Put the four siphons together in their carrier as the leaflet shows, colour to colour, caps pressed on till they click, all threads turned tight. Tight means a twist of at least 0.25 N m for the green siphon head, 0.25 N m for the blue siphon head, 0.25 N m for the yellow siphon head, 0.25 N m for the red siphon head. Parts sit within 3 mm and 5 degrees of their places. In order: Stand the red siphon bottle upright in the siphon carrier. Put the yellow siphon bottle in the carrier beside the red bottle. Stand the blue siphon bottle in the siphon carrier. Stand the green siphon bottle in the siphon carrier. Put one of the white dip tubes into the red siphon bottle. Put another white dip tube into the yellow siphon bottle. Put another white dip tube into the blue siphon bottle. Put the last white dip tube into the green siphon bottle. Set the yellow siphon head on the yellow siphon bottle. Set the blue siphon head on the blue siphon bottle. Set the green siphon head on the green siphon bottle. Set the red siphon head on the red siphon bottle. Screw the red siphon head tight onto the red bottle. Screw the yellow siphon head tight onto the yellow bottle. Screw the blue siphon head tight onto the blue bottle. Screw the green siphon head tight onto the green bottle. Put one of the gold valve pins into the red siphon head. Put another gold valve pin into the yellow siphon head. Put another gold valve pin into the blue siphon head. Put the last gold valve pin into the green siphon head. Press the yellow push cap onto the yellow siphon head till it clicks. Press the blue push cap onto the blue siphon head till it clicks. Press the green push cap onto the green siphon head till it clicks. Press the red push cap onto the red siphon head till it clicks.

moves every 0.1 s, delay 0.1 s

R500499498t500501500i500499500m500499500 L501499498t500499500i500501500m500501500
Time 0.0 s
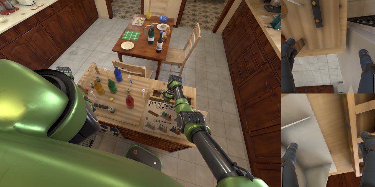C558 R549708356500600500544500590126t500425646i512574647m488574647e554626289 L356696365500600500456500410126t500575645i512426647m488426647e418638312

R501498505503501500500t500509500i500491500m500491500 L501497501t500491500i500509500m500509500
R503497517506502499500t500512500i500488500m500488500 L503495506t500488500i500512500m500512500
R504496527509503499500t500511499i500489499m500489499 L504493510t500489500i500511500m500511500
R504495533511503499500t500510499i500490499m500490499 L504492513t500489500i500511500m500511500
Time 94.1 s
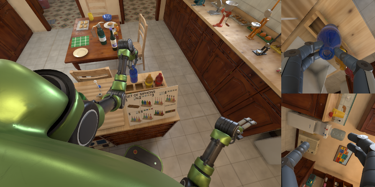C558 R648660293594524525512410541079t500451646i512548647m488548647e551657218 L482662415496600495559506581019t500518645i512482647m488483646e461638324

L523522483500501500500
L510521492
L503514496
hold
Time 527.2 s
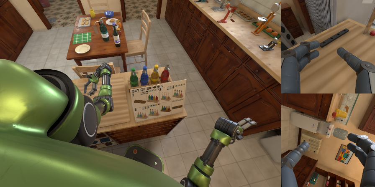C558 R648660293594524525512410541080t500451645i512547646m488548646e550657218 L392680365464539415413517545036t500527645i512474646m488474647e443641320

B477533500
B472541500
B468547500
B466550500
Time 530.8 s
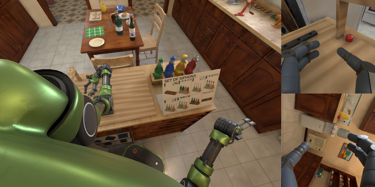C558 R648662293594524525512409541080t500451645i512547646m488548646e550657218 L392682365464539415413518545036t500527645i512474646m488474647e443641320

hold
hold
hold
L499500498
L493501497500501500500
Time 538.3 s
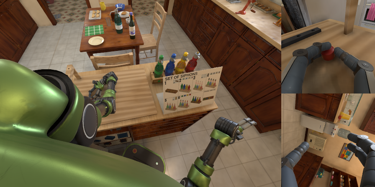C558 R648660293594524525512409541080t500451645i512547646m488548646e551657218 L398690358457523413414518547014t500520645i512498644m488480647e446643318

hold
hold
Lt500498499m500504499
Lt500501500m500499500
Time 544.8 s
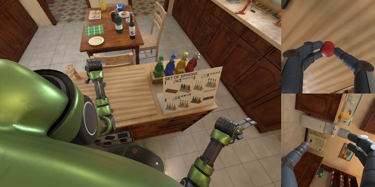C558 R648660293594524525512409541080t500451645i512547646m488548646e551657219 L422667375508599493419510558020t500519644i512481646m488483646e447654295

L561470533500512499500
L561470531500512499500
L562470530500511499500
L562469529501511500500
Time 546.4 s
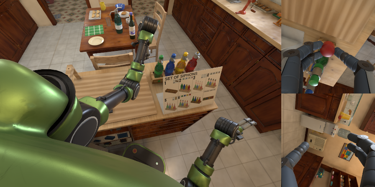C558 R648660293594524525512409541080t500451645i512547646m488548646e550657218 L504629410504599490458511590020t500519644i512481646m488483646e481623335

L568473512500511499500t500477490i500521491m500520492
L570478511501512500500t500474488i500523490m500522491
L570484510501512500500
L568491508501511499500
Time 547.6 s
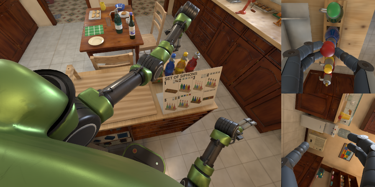C558 R648660292594524525512409541080t500451645i512547646m488548646e550657218 L553620418501599489485511598019t500519644i512482646m488484646e506590341

hold
B502497500
B508489500
B516479500
B524468500
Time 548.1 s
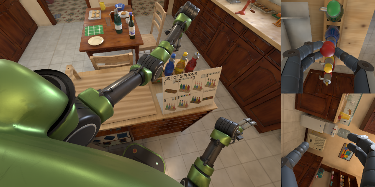C558 R648659293594524525512409541080t500451645i512547646m488548646e552657218 L553619418502599489485511598019t500519644i512482646m488484646e508590341

B530460500
B534454500
B536452500
B537451501
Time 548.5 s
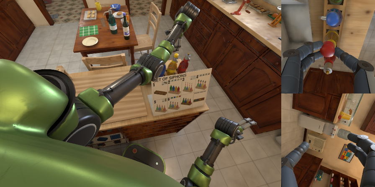C558 R648660293594524525512410541080t500451645i512547646m488548646e551657218 L553620418501599489485511598019t500519644i512482646m488484646e506590341

B535453501
B532457500
B527464500
B521472500
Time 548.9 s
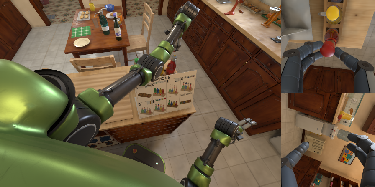C558 R647660292594524525512410541080t500451645i512547646m488548646e549657218 L553620418501599489485511598019t500519644i512482646m488484646e505591341

B514482500
B506492500
hold
hold
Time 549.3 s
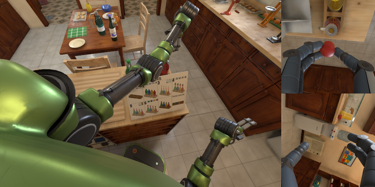C558 R646661292594524525513410541080t500451645i512547646m488548646e548657217 L552620418501599489485511598019t500519644i512482646m488484646e503591340

hold
hold
hold
hold
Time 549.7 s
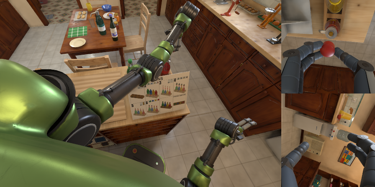C558 R648660292594524525512409541080t500451645i512547646m488548646e551657218 L553620418502599489485511598019t500519644i512482646m488484646e507591341

hold
hold
hold
hold
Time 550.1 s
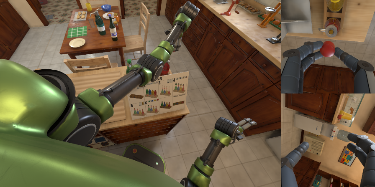C558 R648660292594524525512409541080t500451645i512547646m488548646e550657218 L553620418501599489485511598019t500519644i512482646m488484646e506591341

hold
Lt500475488i500524489m500521491
hold
L498501499
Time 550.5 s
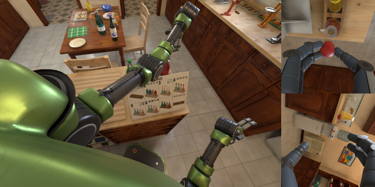C558 R648660292594524525512409541080t500451645i512547646m488548646e550657218 L553620418501599489485511598019t500519644i512482646m488484646e506590341

L498506500
L498513501
L499519501
L499519500
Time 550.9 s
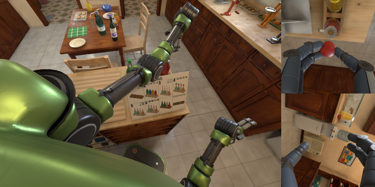C558 R648660292594524525512409541080t500451645i512547646m488548646e550657218 L553621418501599489485511598019t500519644i512482646m488484646e506591341

L499513499
hold
L499501499
hold
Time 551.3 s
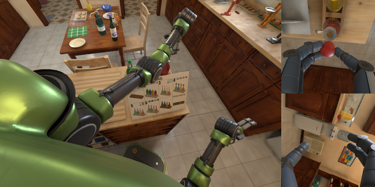C558 R648660292594524525512409541080t500451645i512547646m488548646e550657218 L553626419501599489485511598019t500519644i512482646m488484646e505593340

hold
hold
hold
L498499499
L497499499
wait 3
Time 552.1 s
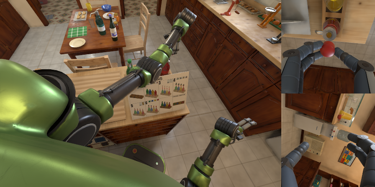C558 R648660292594524525512409541080t500451645i512547646m488548646e550657218 L553627419501599489485511598019t500519644i512482646m488484646e505593340

L489499496499500500500
L480499494498500501500
L480502495
L487506497
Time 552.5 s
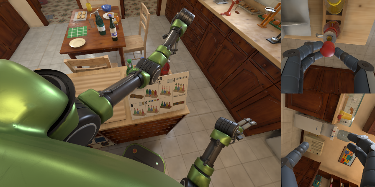C558 R648660292594524525512409541080t500451645i512547646m488548646e550657218 L549627418501599488485512598019t500519644i512482646m488484646e504596340

L494511498
L498514498
L499513498
L499511499
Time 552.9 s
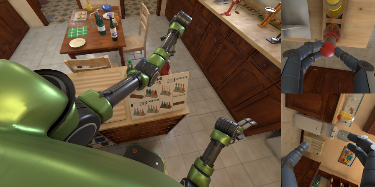C558 R648660292594524525512409541080t500451645i512547646m488548646e550657218 L547630417501599487485513598019t500519644i512482646m488484646e502599340

L499508499
L498505499
hold
hold
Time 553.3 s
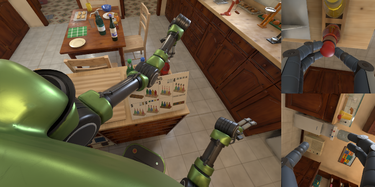C558 R648660292594524525512409541080t500451645i512547646m488548646e550657218 L547633417500599487485513598019t500519644i512482646m488484646e502600339

L499500499
hold
hold
L499506499
L499513499
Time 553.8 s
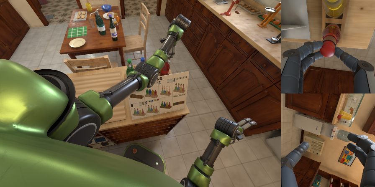C558 R648660292594524525512409541080t500451645i512547646m488548646e550657218 L547633418500599487485512598019t500519644i512482646m488484646e502601339

L499519499
L498524499t500476490i500524488
L498524499t500474488i500521492
L498521499
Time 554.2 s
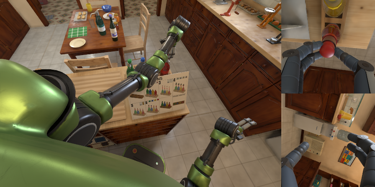C558 R648660293594524525512409540080t500451645i512547646m488548646e550657219 L548635419501599489485511598018t500518643i512481645m488484646e502601340

L498513499
L498505499
L498501498
L498500498
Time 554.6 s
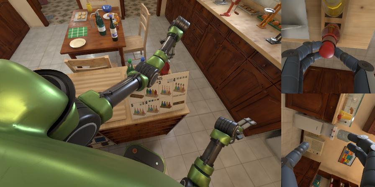C558 R648660293594524525512409541080t500451645i512547646m488548646e551657220 L548635419501599488485512598018t500518643i512480645m488484645e502601341

L498500498
hold
hold
hold
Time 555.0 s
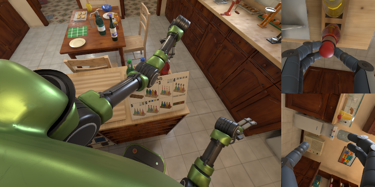C558 R648660293594524525512409541080t500451645i512547646m488548646e550657218 L547634418501599487485512598018t500517643i512480646m488484646e502601339

hold
Lt500481492i500518494m500517494
Lt500493497i500506498m500506498
Lt500501500i500499500m500499500
Lt500502500i500498500m500498500
Lt500502500i500497500m500497500
Lt500503500i500496500m500496500
Lt500513501i500489500m500485500
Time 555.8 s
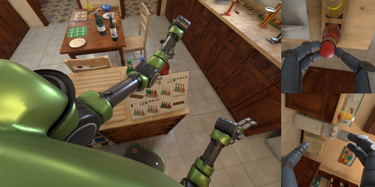C558 R648660292594524525512409541080t500451645i512547646m488548646e550657218 L547635418500599487485513598025t500521643i512477646m488480646e502601339

Lt500516502i500491501m500484500
Lt500510501m500490500
Lt500503501m500497500
L499497499i500499500
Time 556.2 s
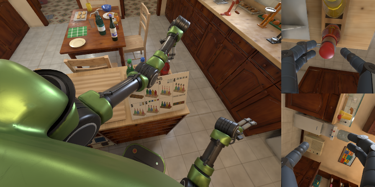C558 R648660292594524525512409541080t500451645i512547646m488548646e550657218 L547635418500599487485513598050t500535645i512468647m488466646e502601339

L499487499500500499500
L498474499501500498500
L494458498
L490447496
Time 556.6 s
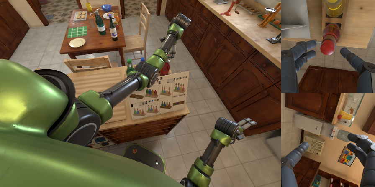C558 R648660292594524525512409541080t500451645i512547646m488548646e550657218 L547630418502599488485512598050t500534646i512467647m488467646e502600339

L482440495501500500500
L476439494502500500500
L471443493
L470449492502500501500
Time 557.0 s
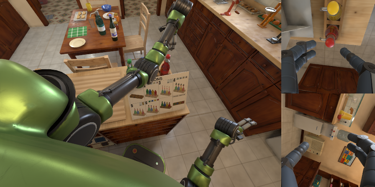C558 R648660292594524525512409541080t500451645i512547646m488548646e550657218 L542612416502599490485510598050t500534646i512467647m488467646e501597342

L473458493502500501500
L479467494
L486479496
hold
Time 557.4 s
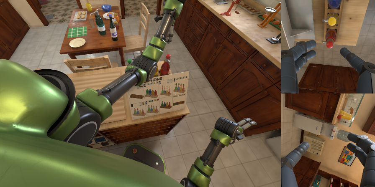C558 R648660292594524525512409541080t500451645i512547646m488548646e550657218 L534598415502600492485508598050t500534646i512467647m488467646e500595344

hold
hold
hold
hold
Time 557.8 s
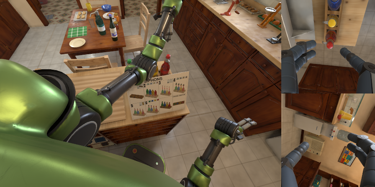C558 R648660292594524525512409541080t500451645i512547646m488548646e550657218 L533597414501600492485508598050t500534646i512467647m488467646e499594344

hold
hold
hold
hold
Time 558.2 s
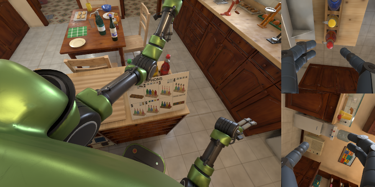C558 R648660292594524525512409541080t500451645i512547646m488548646e550657218 L533597414501600492485508598050t500534646i512467647m488467646e499594344

hold
hold
hold
hold
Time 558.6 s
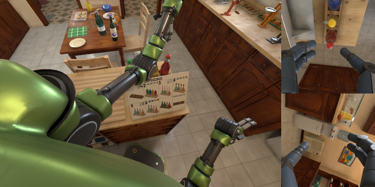C558 R648660292594524525512409541080t500451645i512547646m488548646e550657218 L533597414501600492485508598050t500534646i512467647m488467646e499594344

done
